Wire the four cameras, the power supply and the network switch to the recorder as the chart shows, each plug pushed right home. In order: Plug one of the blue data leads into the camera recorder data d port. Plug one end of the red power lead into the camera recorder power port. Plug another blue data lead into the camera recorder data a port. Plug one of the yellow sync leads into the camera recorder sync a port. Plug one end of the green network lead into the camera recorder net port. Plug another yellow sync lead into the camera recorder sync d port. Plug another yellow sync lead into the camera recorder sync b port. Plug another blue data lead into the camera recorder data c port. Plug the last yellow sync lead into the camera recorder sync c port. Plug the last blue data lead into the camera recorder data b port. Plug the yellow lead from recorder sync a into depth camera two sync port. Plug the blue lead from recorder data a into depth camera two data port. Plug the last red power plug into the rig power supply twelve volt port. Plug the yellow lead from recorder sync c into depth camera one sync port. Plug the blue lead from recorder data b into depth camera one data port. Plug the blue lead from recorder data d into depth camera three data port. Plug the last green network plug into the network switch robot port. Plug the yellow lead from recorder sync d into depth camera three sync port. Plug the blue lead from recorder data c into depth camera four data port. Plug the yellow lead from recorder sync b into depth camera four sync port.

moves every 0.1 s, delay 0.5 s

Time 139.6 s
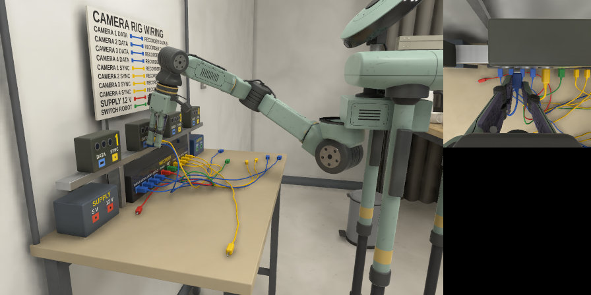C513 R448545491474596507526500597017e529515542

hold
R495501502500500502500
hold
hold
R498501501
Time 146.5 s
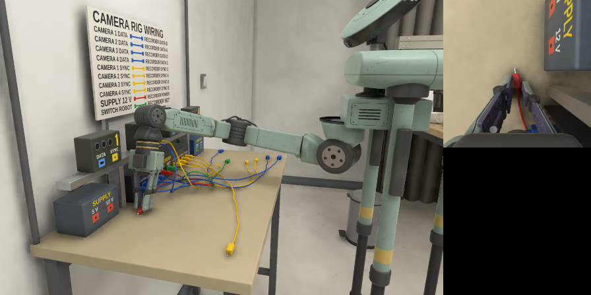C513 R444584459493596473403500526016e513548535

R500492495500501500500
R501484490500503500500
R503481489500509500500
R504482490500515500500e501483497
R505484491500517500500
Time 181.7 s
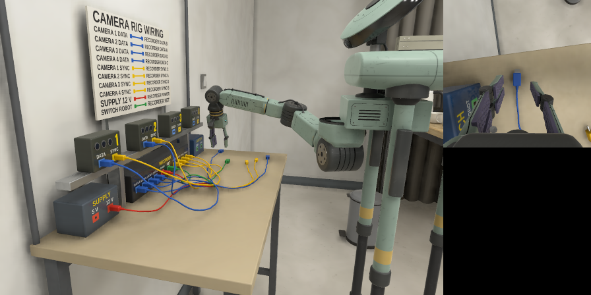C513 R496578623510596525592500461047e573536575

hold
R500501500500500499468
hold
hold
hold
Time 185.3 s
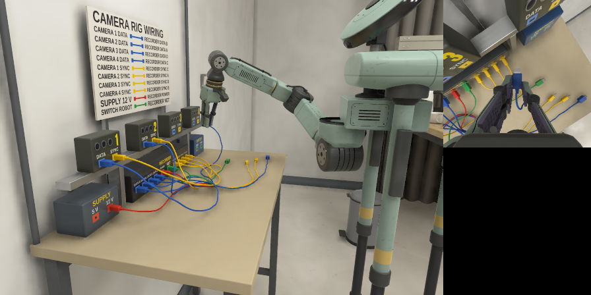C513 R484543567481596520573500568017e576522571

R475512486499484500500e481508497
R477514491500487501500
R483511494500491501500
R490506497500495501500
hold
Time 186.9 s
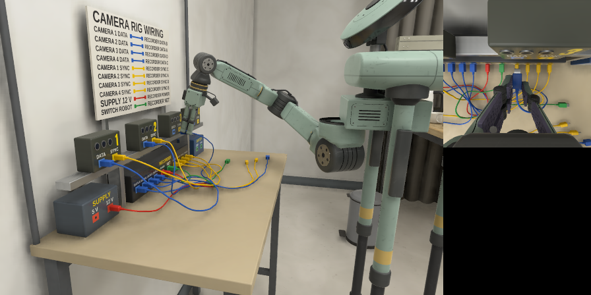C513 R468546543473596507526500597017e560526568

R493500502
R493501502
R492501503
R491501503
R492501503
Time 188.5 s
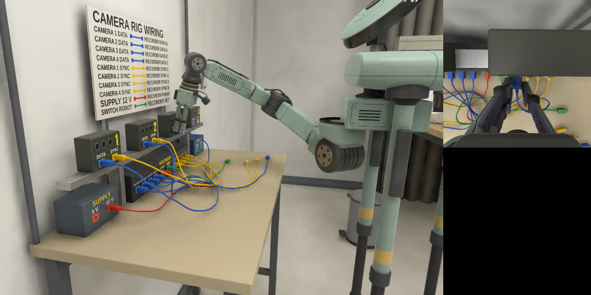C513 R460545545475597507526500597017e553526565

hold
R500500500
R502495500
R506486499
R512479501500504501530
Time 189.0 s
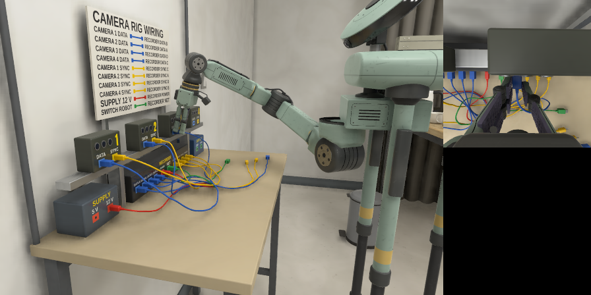C513 R461545545475597507525500597020e554525565

R520479506500510500500
R525484511500515500500e520487503
R525492514500518500500e523490504
R523499515500518500500e521494505
R521504514500518500500
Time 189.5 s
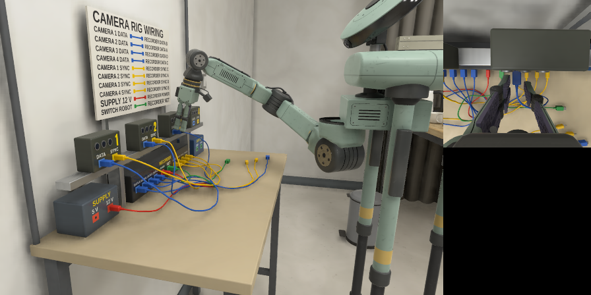C513 R462542544475597507526500597026e554524565

R520508514500519500500
R519511514500519499500
R517514514500518499500
R516516514500518500500e516502504
R516518514500519500500e516502504
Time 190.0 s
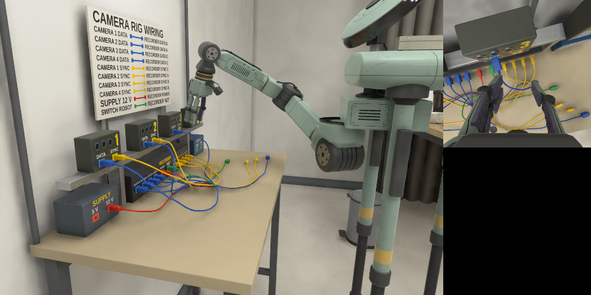C513 R475537551477596514553500585056e564519567

R516519513500518500500e514503504
R515520513500518500500e513504504
R515520514500519500500e512504503
R515520513500519499500
R516521513500519499500
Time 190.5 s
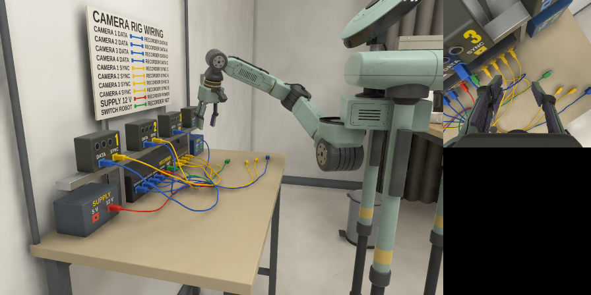C513 R484544559483596521579500561056e573520570

R514521513500518500500
R514522513500518500500
R514522513500518500500e510504502
R514522513500519500500
R513522513500519500500
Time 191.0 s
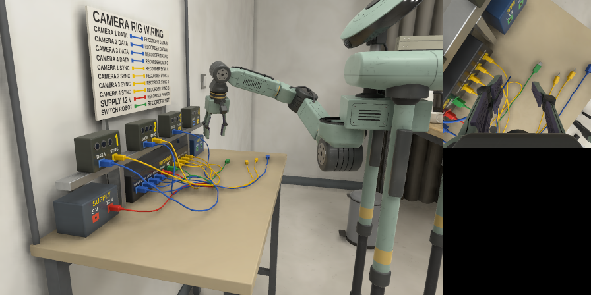C513 R493554566492596526595500531056e580522572

R511523512500518500500
R510521511501516500500
R507515508501512500500
R504509505500508500500
hold
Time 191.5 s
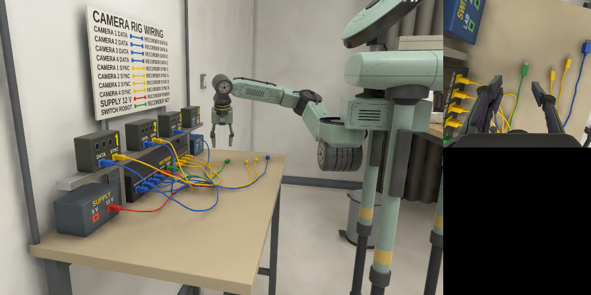C513 R500566573501596527600500497056e586525573

hold
hold
hold
hold
R501507501500499500476
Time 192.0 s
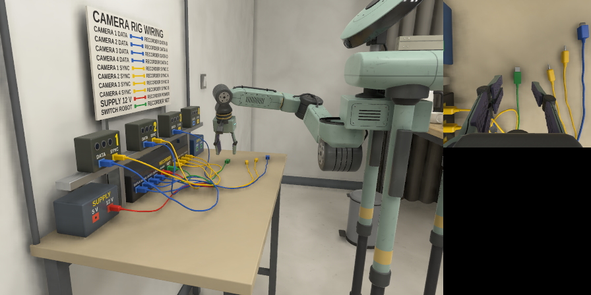C513 R504575577507596527596500474056e588529575

R501513501e502503501
R501517501
R501516501
R500516501
R500513501
R500507499
hold
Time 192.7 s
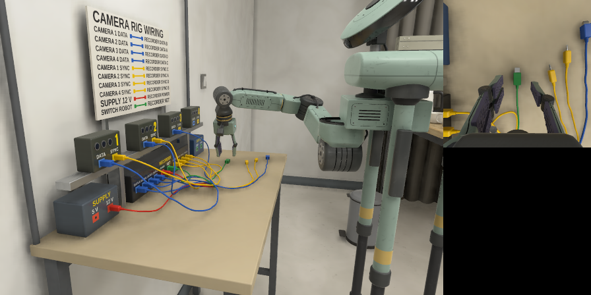C513 R504577577507596527597500474050e588530575

hold
R500500500500500500468
hold
hold
hold
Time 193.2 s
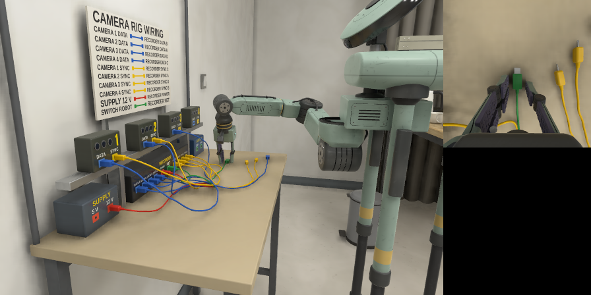C513 R504584578507596527597500474032e589534576

hold
hold
hold
hold
hold
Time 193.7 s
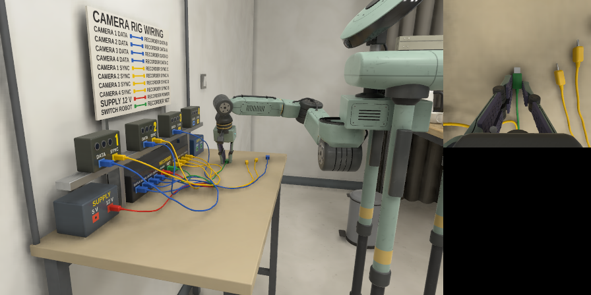C513 R504584577507596527597500475018e589534576

hold
R501491501500499500500
R501481502500496500500
R500474504500491500500e504488497
R498473507500486500500e505489497
R496475509500483500500e504491497
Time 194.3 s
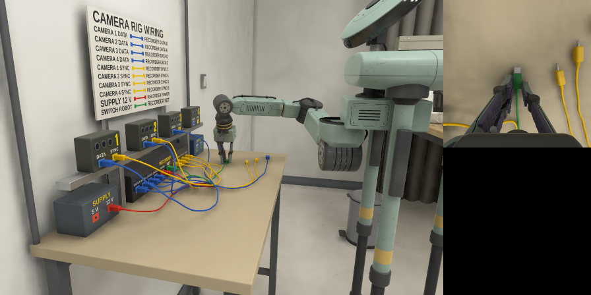C513 R504584577507596527597500475017e589534576

R495478510500482500500
R495481513500482500500
R496485516500482500500
R497489519500482500500
R498492521501482500500
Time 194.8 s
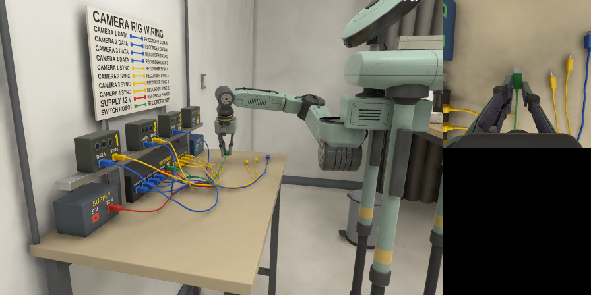C513 R504575579503596527599500487017e591530575

R498495523501482501500
R497497524500482501500e506504501
R498498525500482500500
R498499526501481500500
R497502526501482500500
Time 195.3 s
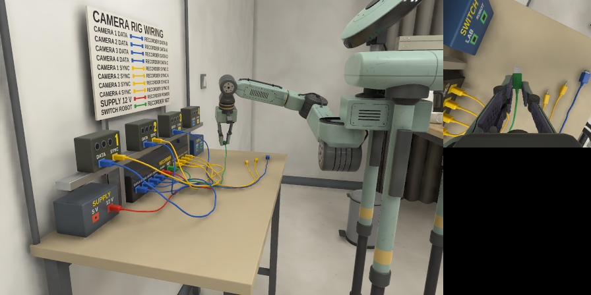C513 R502565587495596526598500520017e593529575

R496503525500482500500
R495504523500482500500
R494505521501482501500
R492508519501482501500e494507502
R491511517501482500500e491507502
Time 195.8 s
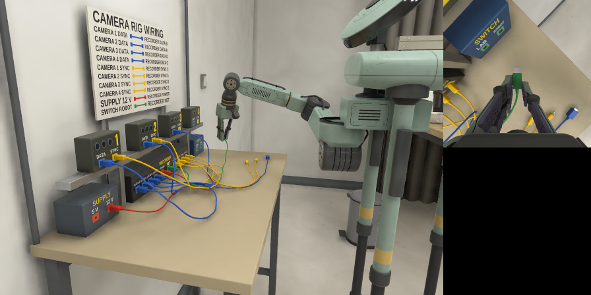C513 R501563600486596523585500552017e595533576

R489513514501482500500e490509502
R487516511500482500500e488511502
R485518510500482500500e487511501
R485518509501483500500
R488515507501487501500
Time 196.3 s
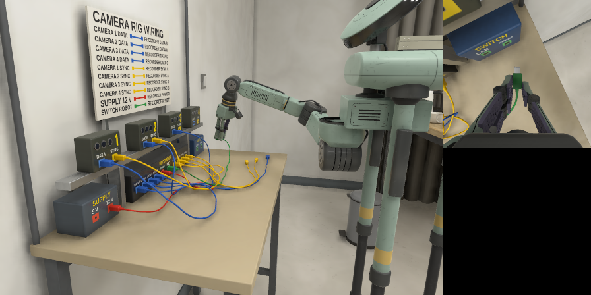C513 R498566612478596517563501578017e592538577

R492509504500491501500
R496505502500495500500
hold
hold
hold
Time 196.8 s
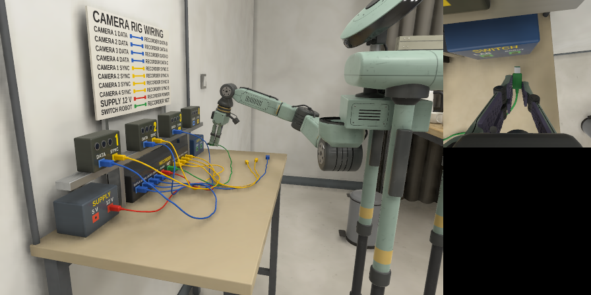C513 R490575618475596509534500594017e585543578

hold
hold
hold
R497499501
R493499502500499499500
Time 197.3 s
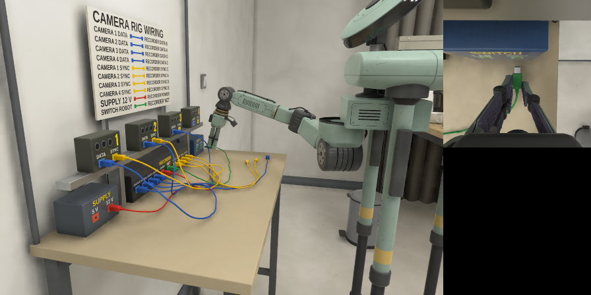C513 R488578619473596507526500597017e583545578

R491500503
R492501503
R492500503
R492499502
R492500502
R491501503
R491500503
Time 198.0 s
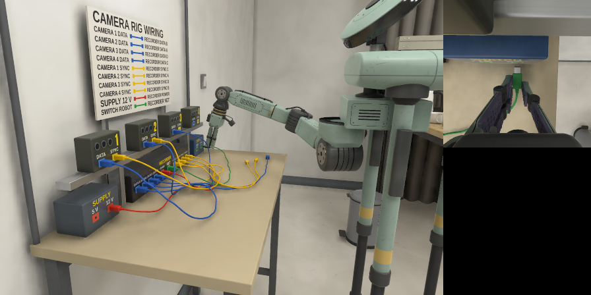C513 R485577620475596507525500597017e579544577

R490501503
R491501503
hold
hold
R498501501
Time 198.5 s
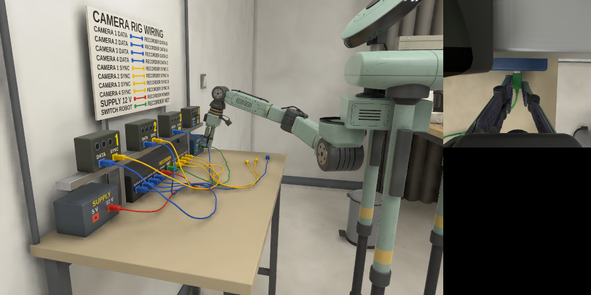C513 R482577621475597506525500597017e574544577

R501501500
hold
R501500500
R501500500
hold
R501500500500500500515
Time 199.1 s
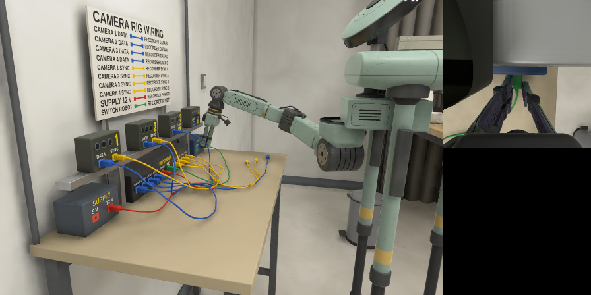C513 R481577621475597506525500597017e572544576

R501500500500500499509
hold
R500500500500500500500
R501498500
R504490499e503492500
R508481496500501500530e509487499
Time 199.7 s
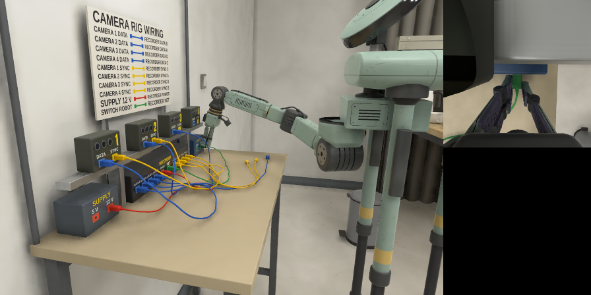C513 R481577621474596507525500597019e574544577

R515478488500507500500
R520481480500513500500
R521487476500517500500
R521494475499519500500
R521498475499520500500
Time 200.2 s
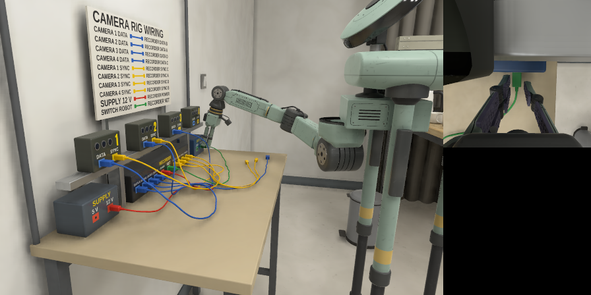C513 R482576621475596507525500597026e574543577

R521499476499520500500e524495499
R522500476499519500500e523493498
R523501476499519499500e522493497
R523501477499520499500
R522501477500520500500
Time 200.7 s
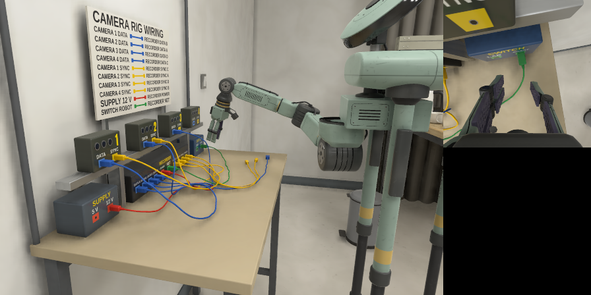C513 R492568611476596513547499588055e587539577

R522501478500519500500
R523502478499519500500
R523503478499519500500e516492495
R522504477499520499500
R521504477499519499500
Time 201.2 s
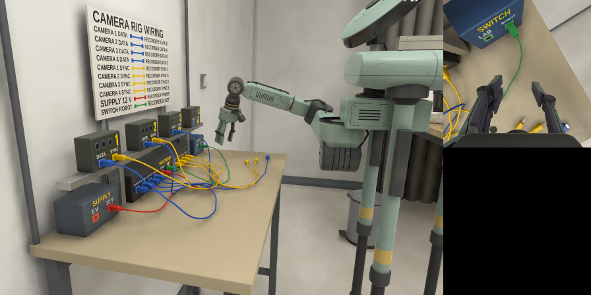C513 R504567599483596521576500565056e600536576

R520506478499519500500
R518509478500519500500
R516511479500518500500e508485493
R512511482499515499500e507477491
R509508487499511499500e504483493
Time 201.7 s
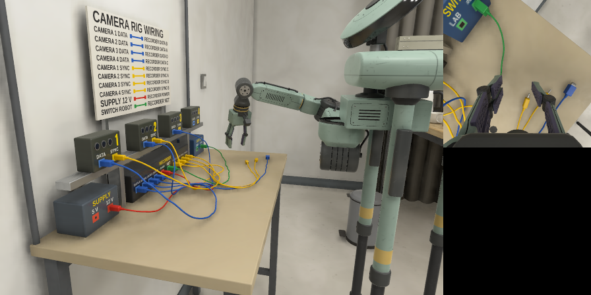C513 R516569587491596526594500534056e609533574

R504504493499506500500
hold
R500500500
hold
hold
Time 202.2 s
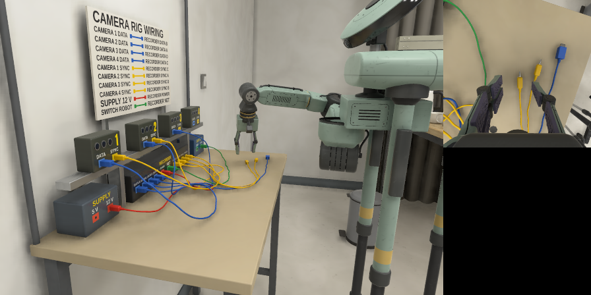C513 R525573576499596528600500502056e614527571

R500504500500498500472
R500508500500496500500
R501511500500495500500
R501513500500495500500
R500514500500496500500
R500513501
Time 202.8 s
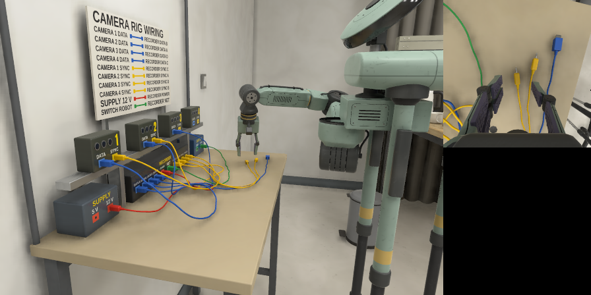C513 R526574574501596527600500497056e614526570

R500512500
R500510500
R500506500
hold
R500501500500500500472
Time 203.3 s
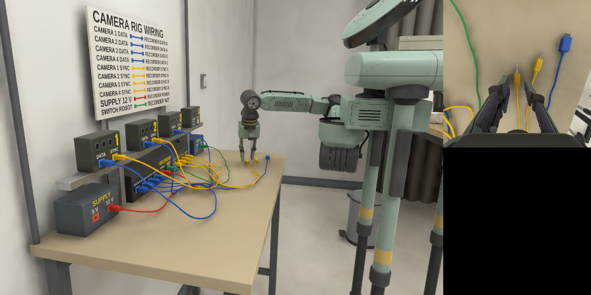C513 R526580574499596527600500505028e616530571

hold
hold
hold
hold
R500500500
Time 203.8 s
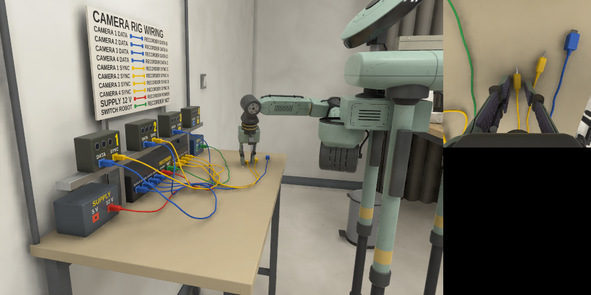C513 R526584574499596527600500505028e616532572

hold
hold
hold
hold
R501490500500499500500e502492497
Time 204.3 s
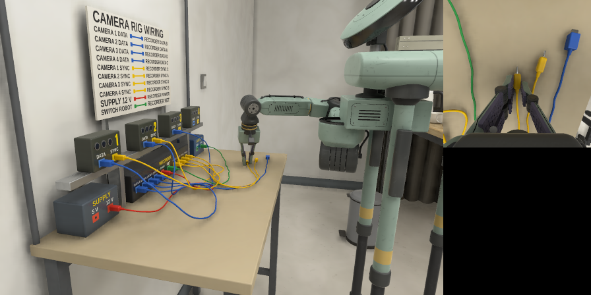C513 R526585574499596527600500505013e616532572

R500479499500497500500
R494470498500492500500
R486465498500486500500
R482464498500483500500e488489500
R481466496500482500500e487488500
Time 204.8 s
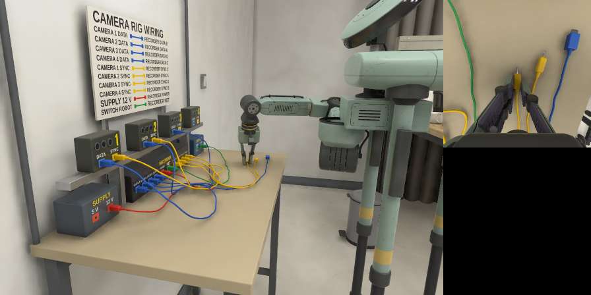C513 R526584574499596527600500505013e616532572

R480468494500482500500
R477470491500482500500
R475473489501482500500
R474475487501482500500
R472477484500482500500
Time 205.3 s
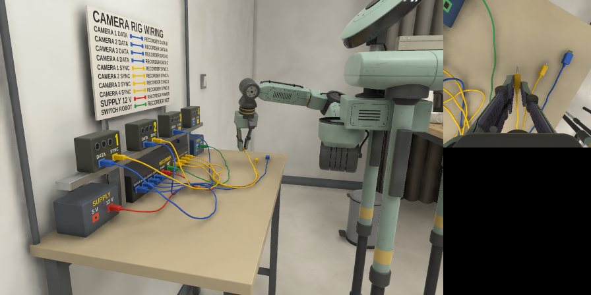C513 R520567573493596526596500526013e613526571

R471479483500482501500e474492499
R470480482500483501500e474492498
R470480482500482501500e472493498
R469483483500482500500
R470487486500482500500
